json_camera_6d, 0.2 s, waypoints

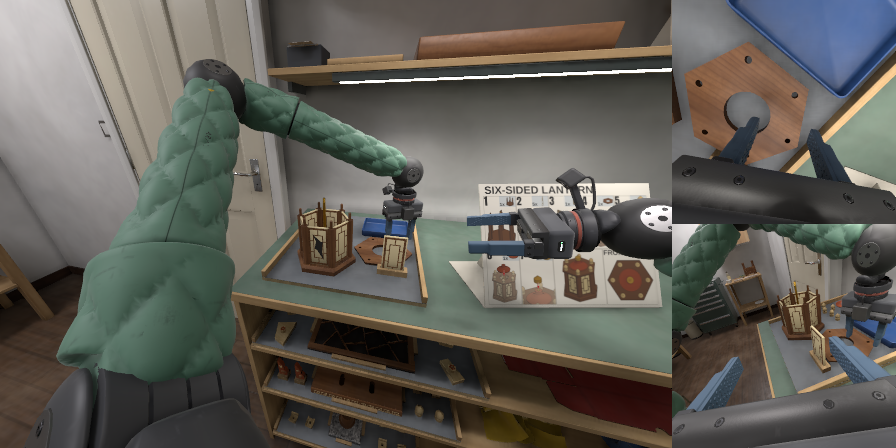R 266 17 429, -86 5 50, 45 -39 81, 110. L 205 40 731, 1 90 43, 98 -8 16, 62. Base. Camera 419, -1 -90 -43
{"right": {"position": [0.266, 0.017, 0.429], "rotation": [-0.232, -0.921, -0.312, 0.449, -0.386, 0.806], "gripper": 0.110}, "left": {"position": [0.205, 0.040, 0.731], "rotation": [-0.179, -0.422, 0.889, 0.984, -0.083, 0.159], "gripper": 0.062}, "base": [0.000, 0.000, 0.000]}

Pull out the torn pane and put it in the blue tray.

{"right": {"position": [0.266, 0.017, 0.429], "rotation": [-0.232, -0.921, -0.311, 0.449, -0.385, 0.806], "gripper": 0.110}, "left": {"position": [0.194, 0.014, 0.713], "rotation": [-0.005, -0.428, 0.904, 1.000, -0.008, 0.002], "gripper": 0.022}, "base": [0.000, 0.000, 0.000]}
